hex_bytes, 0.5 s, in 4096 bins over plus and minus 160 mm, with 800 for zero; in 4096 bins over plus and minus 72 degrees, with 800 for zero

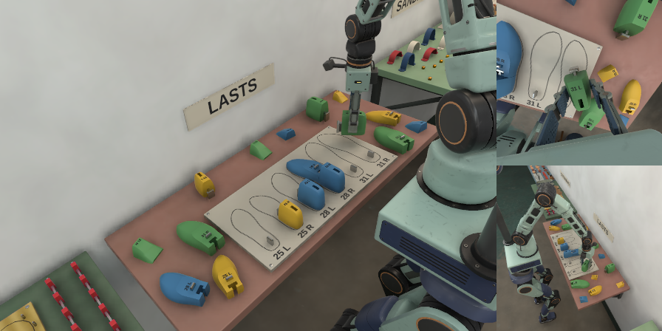R 251 632 926, 0 100 1, 20 -1 98, 49. Base. Camera 724, -6 64 76, 100 10 0

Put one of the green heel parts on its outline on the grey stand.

7F22EB7EF802803B76C00800800800
